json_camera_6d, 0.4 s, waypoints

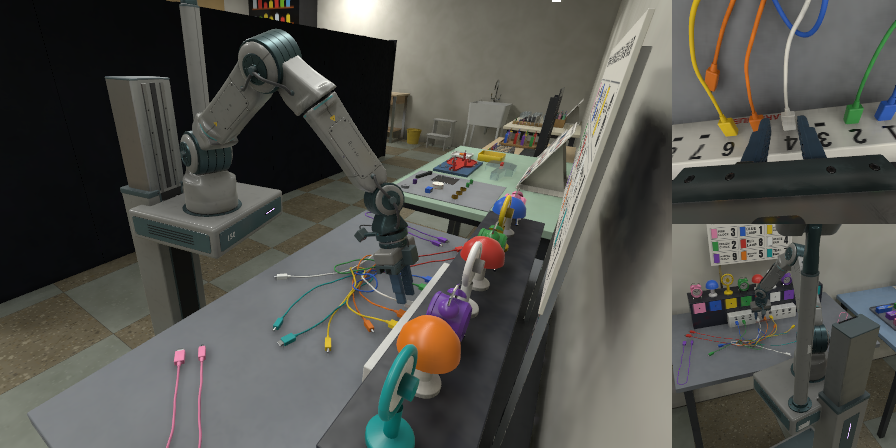R 156 158 781, 25 95 21, 59 -32 74, 31. Camera 526, 4 -91 -42
{"arm": {"position": [0.156, 0.158, 0.781], "rotation": [-0.767, 0.060, 0.638, 0.592, -0.316, 0.741], "gripper": 0.031}}

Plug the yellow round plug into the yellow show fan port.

{"arm": {"position": [0.072, 0.154, 0.733], "rotation": [-0.458, -0.029, 0.889, 0.880, -0.159, 0.448], "gripper": 0.026}}
